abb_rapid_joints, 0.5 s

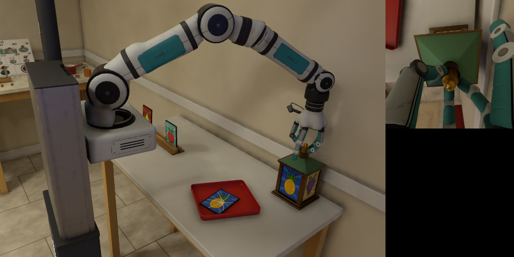R joints 21 52 68 0 60 31, 692 -235 1074, 0 0 -100, 62 -79 0, 23, tips 0 -20 146, 90 -29 145, 12 16 146, -12 14 146, -89 -29 145. Torso joints 845. Base. Camera -176 -884 1591, 47 78 -42, 87 -50 4
MoveAbsJ [20.5,52.4,67.9,0.1,59.7,31.3], vmax, fine, tool0;
g_MoveTo 22.9;
Set_thumb [0.0,-19.7,145.8];
Set_index [90.2,-28.7,145.0];
Set_middle [11.7,16.1,146.0];
Set_ring [-11.9,14.4,145.7];
Set_little [-89.4,-29.2,144.5];
Set_torso [845.3];
Set_base [0.0,0.0,0.0];

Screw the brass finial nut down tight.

MoveAbsJ [20.5,49.0,68.8,0.1,61.8,31.5], vmax, fine, tool0;
g_MoveTo 43.4;
Set_thumb [0.0,-30.9,145.9];
Set_index [103.3,-33.7,137.1];
Set_middle [18.4,25.1,146.0];
Set_ring [-18.7,24.5,145.6];
Set_little [-103.6,-34.2,136.2];
Set_base [-0.2,0.1,0.0];
